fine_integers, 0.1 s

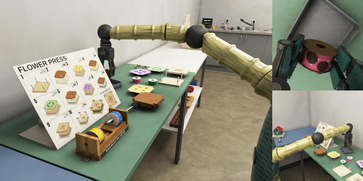R 981 -330 86, 0 0 -100, 100 6 0, 56. Camera 293 669 447, 41 -84 -36, -89 -45 2
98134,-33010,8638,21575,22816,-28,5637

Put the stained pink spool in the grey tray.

98068,-32968,8320,21826,22581,-27,5238
